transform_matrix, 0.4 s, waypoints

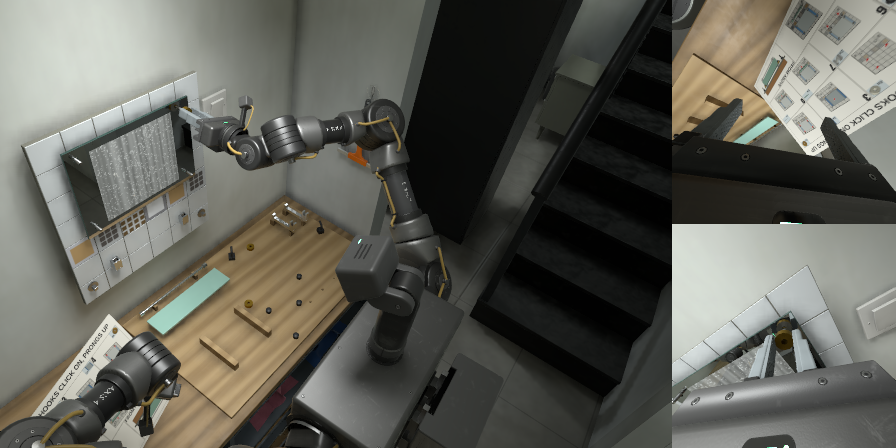R 701 -189 652, 100 -5 0, -5 -94 -34, 24. L 467 239 267, 41 -11 -90, 78 55 29, 110. Base. Camera -57 506 1315, 31 -64 -70, -84 -54 12
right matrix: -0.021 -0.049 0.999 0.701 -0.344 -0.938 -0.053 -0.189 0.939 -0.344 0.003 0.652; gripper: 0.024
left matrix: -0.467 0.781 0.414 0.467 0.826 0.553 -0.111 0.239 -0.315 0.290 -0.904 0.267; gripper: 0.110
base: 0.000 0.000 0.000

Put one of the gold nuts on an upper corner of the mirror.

right matrix: -0.021 -0.048 0.999 0.700 -0.344 -0.938 -0.052 -0.190 0.939 -0.344 0.003 0.651; gripper: 0.015
